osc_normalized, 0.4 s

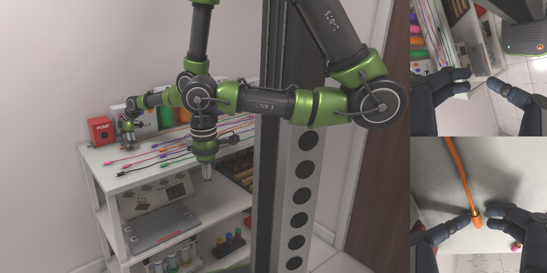R 421 -525 3, 22 17 -96, -52 85 3, 21, tips 0 -20 129, 12 18 130, -12 19 130. L 171 91 208, -14 -62 -77, 11 76 -64, 21, tips 0 20 130, 12 -18 131, -12 -18 131. Base. Camera 322 772 591, -20 -89 -40, -97 24 -4

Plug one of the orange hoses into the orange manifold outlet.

[0.000, -0.001, 0.005, 0.000, 0.000, 0.000, 0.78, 0.000, 0.032, 0.000, 0.000, -0.031, -0.001, 0.000, -0.026, -0.001, 0.000, 0.000, 0.000, 0.000, 0.000, 0.000, 0.67, 0.000, 0.000, 0.000, 0.000, 0.000, 0.000, 0.000, 0.000, 0.000, 0.000, 0.000, 0.000]
